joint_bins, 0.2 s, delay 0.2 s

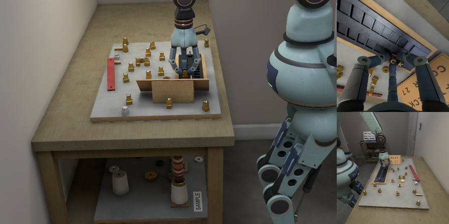R joints -6 27 125 -1 24 -84, 393 45 53, 1 0 -100, -3 100 0, 20, tips 0 -17 146, 16 9 147, -16 9 147. Torso joints 316. Base. Camera 390 1538 722, 4 -87 -49, -100 -2 -4

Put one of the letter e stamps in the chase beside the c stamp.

128 128 128 128 128 128 39 128 128 128 128 128 128 128 128 128 128 128 128 128
